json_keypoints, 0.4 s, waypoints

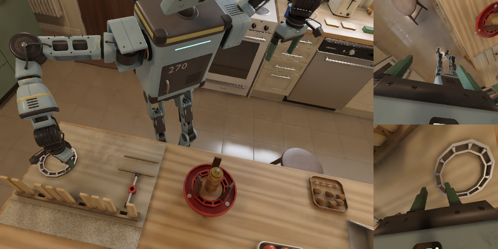R 180 -627 67, 1 1 -100, -86 -51 -1, 44. L 352 250 495, 0 0 -100, 0 -100 0, 110. Base. Camera 799 -477 986, -49 36 -79, 50 86 9
{"right": {"points": [179.4, -627.9, 187.4, 207.5, -610.8, 67.7, 152.6, -643.6, 67.2]}, "left": {"points": [351.6, 250.4, 615.0, 351.7, 185.3, 495.1, 351.5, 315.3, 495.0]}, "base": [0.0, 0.0, 0.000]}

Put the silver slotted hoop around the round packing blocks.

{"right": {"points": [175.6, -632.9, 181.8, 203.7, -616.2, 62.0, 148.7, -648.8, 61.6]}, "left": {"points": [351.8, 250.7, 614.8, 351.8, 185.7, 494.8, 351.7, 315.7, 494.8]}}
